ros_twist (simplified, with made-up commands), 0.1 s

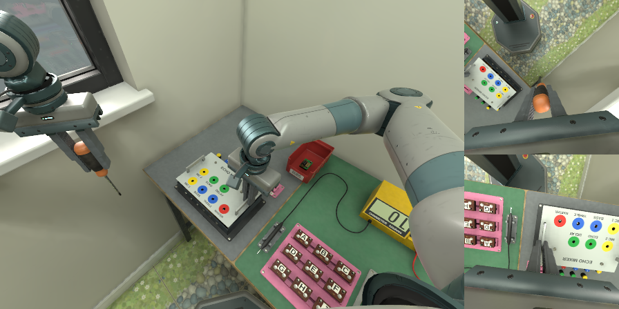R 415 -127 83, 1 0 -100, 82 57 1, 6. L 484 229 258, 0 0 -100, 0 100 0, 29. Base. Head -12 49. Camera 132 -16 629, 64 -14 -75, -21 -98 0

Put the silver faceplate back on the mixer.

right_twist: {linear: {x: 0.002, y: 0.010, z: -0.020}, angular: {x: 0.00, y: 0.00, z: 0.00}}
right_gripper: {position: 0.000}
left_twist: {linear: {x: 0.000, y: 0.000, z: 0.000}, angular: {x: 0.00, y: 0.00, z: 0.00}}
left_gripper: {position: 0.000}
cmd_vel: {linear: {x: 0.000, y: 0.000}, angular: {z: 0.00}}
head: {pan: 0.00, tilt: 0.00}
